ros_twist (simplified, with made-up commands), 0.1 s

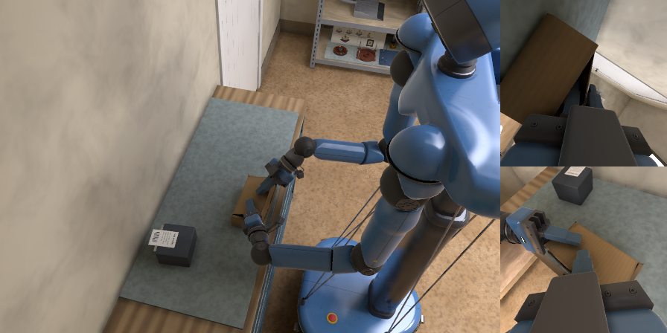R 461 0 128, 55 54 -64, 70 -72 0, 0. L 483 47 100, 40 -89 -21, 38 -5 92, 18. Base. Camera 280 836 1336, 16 -60 -78, -97 -26 0

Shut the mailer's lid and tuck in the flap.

right_twist: {linear: {x: -0.010, y: 0.003, z: -0.014}, angular: {x: 0.00, y: 0.00, z: 0.00}}
right_gripper: {position: 0.000}
left_twist: {linear: {x: -0.073, y: 0.170, z: 0.041}, angular: {x: 0.00, y: 0.00, z: 0.00}}
left_gripper: {position: 0.017}
cmd_vel: {linear: {x: 0.000, y: 0.000}, angular: {z: 0.00}}
